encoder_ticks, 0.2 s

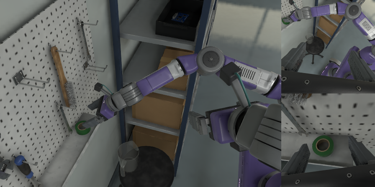R joints 2 71 31 60 79 -27 60, 756 4 1125, 77 19 -61, 24 -97 0, 86. L joints -31 -22 -25 95 14 84 124, 306 202 1515, 30 -69 -65, -87 -48 10, 94. Torso joints 401. Camera 350 581 1912, 22 -68 -70, -95 -31 0
2073,2857,2399,2735,2946,1745,2728,86,1697,1799,1761,3129,2211,3000,3461,94,401

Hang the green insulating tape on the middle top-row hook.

2069,2868,2398,2721,2949,1745,2722,86,1697,1799,1760,3129,2212,3000,3460,94,401
